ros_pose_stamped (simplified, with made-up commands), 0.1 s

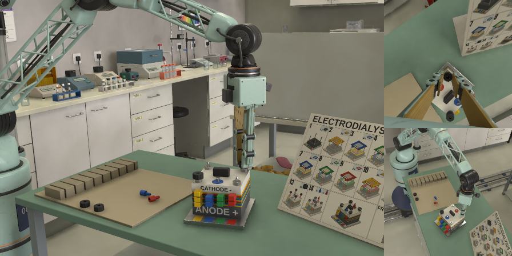R 954 -198 1000, 0 0 -100, 44 -90 0, 28. Base. Camera 1005 -1465 1397, -15 96 -23, 99 15 -3
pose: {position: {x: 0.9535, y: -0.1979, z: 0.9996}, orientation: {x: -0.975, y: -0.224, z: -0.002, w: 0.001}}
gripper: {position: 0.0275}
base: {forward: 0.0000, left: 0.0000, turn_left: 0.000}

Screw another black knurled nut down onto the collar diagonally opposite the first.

pose: {position: {x: 0.9525, y: -0.1978, z: 0.9986}, orientation: {x: -0.998, y: -0.056, z: -0.002, w: 0.000}}
gripper: {position: 0.0225}
base: {forward: 0.0001, left: 0.0001, turn_left: 0.000}
